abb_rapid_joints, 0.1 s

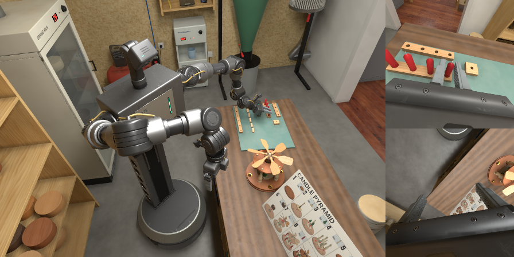R joints 124 4 -110 89 -73 34 160, 520 -44 421, 0 0 -100, -26 97 0, 110. L joints 29 79 -118 78 49 -42 -60, 305 793 63, 63 63 -45, 70 -71 0, 20. Torso joints 837. Base. Camera 867 -446 1219, -53 47 -71, 72 69 -8
T_ROB_R: MoveAbsJ [123.7,3.6,-110.2,88.9,-72.9,34.0,159.6], vmax, fine, tool0;
T_ROB_R: g_MoveTo 110.0;
T_ROB_L: MoveAbsJ [29.2,79.0,-118.4,78.3,48.9,-41.8,-59.7], vmax, fine, tool0;
T_ROB_L: g_MoveTo 20.1;
Set_torso [836.7];
Set_base [0.0,0.0,0.0];

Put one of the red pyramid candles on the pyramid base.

T_ROB_L: g_MoveTo 0.2;
Set_base [0.0,0.1,0.0];
